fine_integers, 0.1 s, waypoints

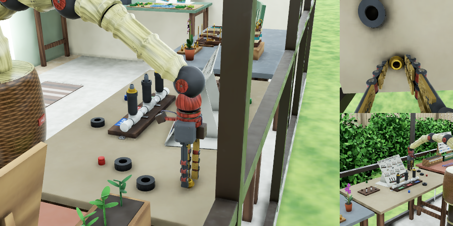R 757 -350 31, 0 0 -100, 27 96 0, 41. Base. Camera 797 -1336 633, -8 92 -38, 100 9 -1
75719,-35035,3086,-4259,-31104,60,4071,0,0,0

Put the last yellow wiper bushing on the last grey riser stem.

75718,-35035,3123,-4113,-31112,-10,1568,-11,-32,0
